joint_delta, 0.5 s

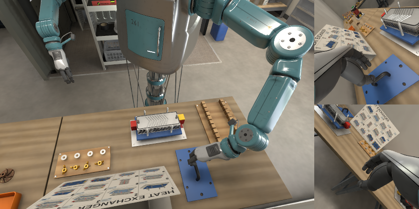R joints 51 72 -70 117 75 -42 -8, 398 -259 179, 0 0 -100, 64 77 0, 32, tips 15 23 125, 24 70 126, 6 70 125. L joints 81 72 -117 76 145 -37 -84, 426 449 116, 0 0 -100, -63 77 0, 27, tips 15 -26 124, 24 -68 126, 7 -68 125. Torso joints 459. Base. Camera 696 407 733, -54 -30 -79, -51 86 2

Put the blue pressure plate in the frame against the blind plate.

R501501501501501499500499t500500500i500500500m500500501 L427477569449501490483501t500500500i500500500m500500500 T499 B500500500
